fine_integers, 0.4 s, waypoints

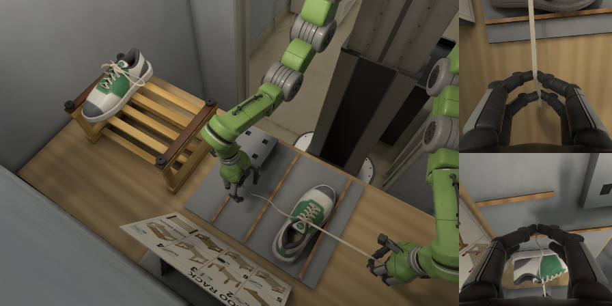R 540 -167 98, 1 27 -96, -99 10 2, 0, tips 18 -3 144, 18 8 144, -18 31 146, -18 -37 146. L 544 254 112, 0 -26 -97, -99 10 -2, 0, tips 19 4 145, 18 -8 145, -18 0 139, -18 11 145. Base. Camera 880 50 1024, -39 -30 -87, -55 84 -4
53955,-16748,9812,-19627,21823,2975,0,1842,-264,14357,1842,818,14364,-1842,3135,14647,-1842,-3725,14643,54424,25422,11200,19730,-21966,2798,0,1860,427,14453,1842,-793,14479,-1842,-9,13912,-1842,1099,14457,0,0,0

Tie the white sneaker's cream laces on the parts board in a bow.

54035,-17117,10209,-19654,21786,2993,0,1841,375,13989,1842,-443,13786,-1842,3052,14680,-1842,-3756,14647,54439,25531,11218,19731,-21967,2798,0,1860,160,14309,1842,-62,14185,-1842,328,13744,-1842,602,14257,-3,-9,-2
